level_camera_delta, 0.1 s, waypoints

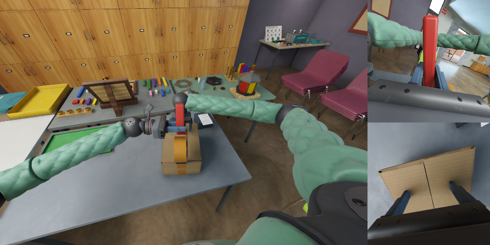R -15 605 585, 0 100 0, 100 0 3, 99. L -3 410 415, 100 0 1, 1 -20 -98, 26. Base. Camera 752, 0 68 73, 100 0 0

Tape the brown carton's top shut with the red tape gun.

R501508499499500500501 L500500531502499500474 B500500500
